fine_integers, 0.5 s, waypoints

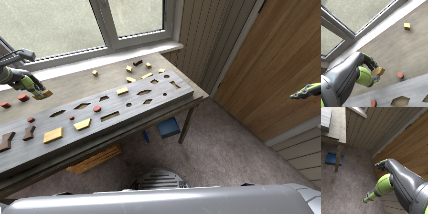R 278 -470 161, 1 0 -100, 99 -16 1, 96, tips 15 -12 123, 21 106 124, 4 106 125, -13 107 122, -28 104 102. L 443 486 109, -1 0 -100, -83 -56 1, 16, tips 14 -30 124, 24 -60 125, 5 -61 124, -10 -43 56, -22 -42 51. Base. Head -2 51. Camera 95 -3 424, 63 -3 -78, -4 -100 0
27782,-46950,16102,23915,20299,147,9600,1495,-1205,12306,2111,10566,12424,395,10633,12532,-1254,10669,12162,-2814,10436,10223,44340,48644,10867,27712,-14635,-103,1563,1367,-2996,12418,2390,-6035,12511,529,-6083,12448,-1016,-4257,5607,-2195,-4195,5096,0,0,0,-405,8931

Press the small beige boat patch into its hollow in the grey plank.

27798,-46952,16093,23924,20304,160,9600,1492,-1200,12307,2113,10562,12425,393,10631,12533,-1256,10666,12164,-2815,10434,10224,46935,51172,5364,28157,-14889,-53,57,1792,-6065,11196,2157,-4645,11999,499,-4827,11889,-1050,-4201,5585,-2157,-4195,5085,-3,-7,-1,-406,8931
